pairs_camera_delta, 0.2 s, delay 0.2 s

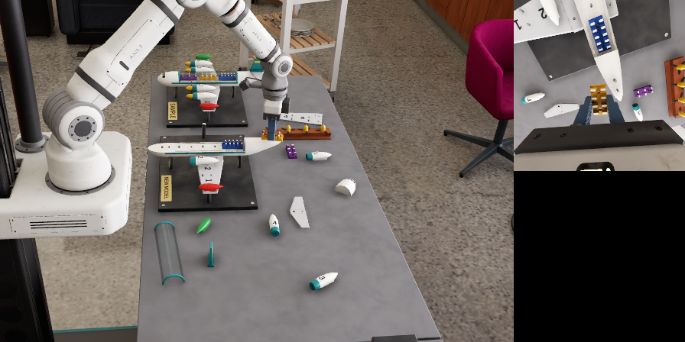R 44 -110 1820, -4 83 56, 13 -55 82, 27. Base. Camera 1073, 5 -83 -55

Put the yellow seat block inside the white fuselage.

position x=-35 y=-6 z=+0 rotation rx=+1.6 ry=-32.7 rz=-21.6 grip=-27
